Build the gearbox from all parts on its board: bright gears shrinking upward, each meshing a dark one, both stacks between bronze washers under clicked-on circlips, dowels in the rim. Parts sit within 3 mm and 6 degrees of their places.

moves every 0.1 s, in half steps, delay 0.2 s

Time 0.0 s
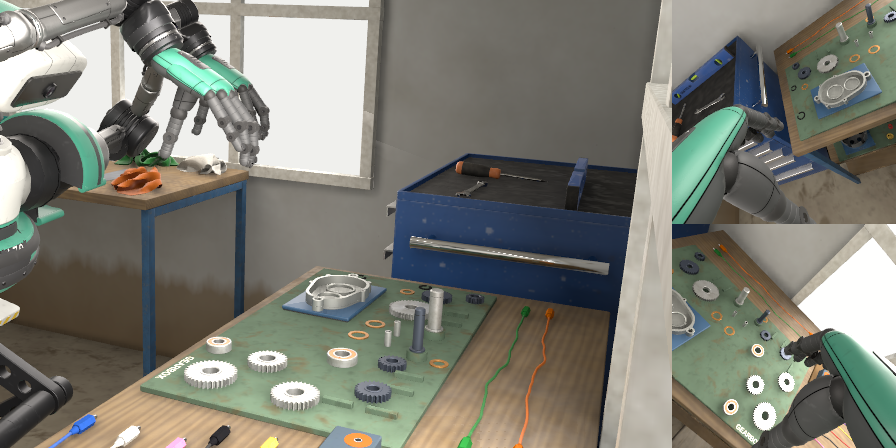C513 R461535499500600500598500481096t515488623i521606624m504606625r487607622l472604602e404512428 L455538591500600500401500517096t515512623i521394624m504394625r487393622l472396602e395547648

hold
B501503499
B502510497
B504520494
B506530490
B509540487
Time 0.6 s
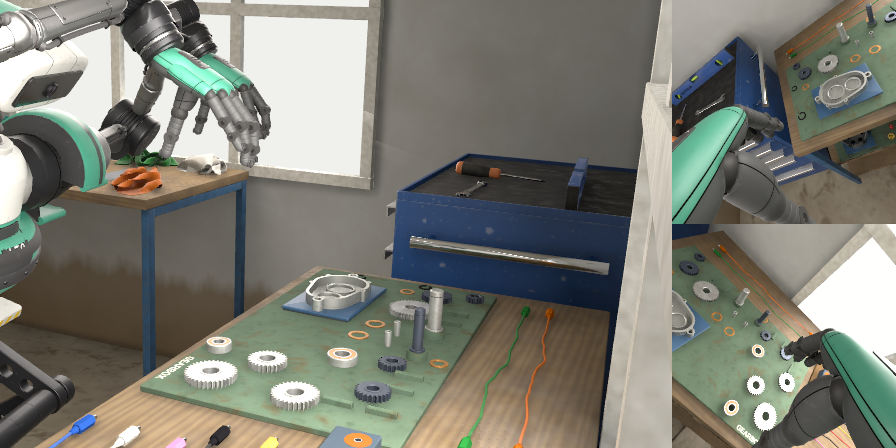C513 R461535500501600501598500481096t515488623i521606624m504606625r487607622l472604602e404512429 L455538592500600500402500518096t515512623i521394624m504394625r487393622l472396602e396547649

R503500506 L503502506 B511548484
B513555482
B514561480
B515566479
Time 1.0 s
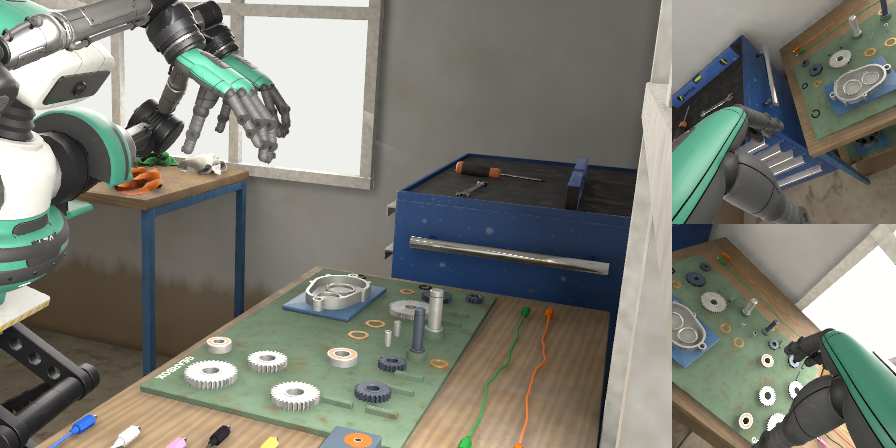C513 R467535512501600500597500477096t515488623i521606624m504606625r487607622l472604602e407512441 L465538604500600500402500521096t515512623i521394624m504394625r487393622l472396602e406546661

B516569478
B517571477
B517571477
B516569478
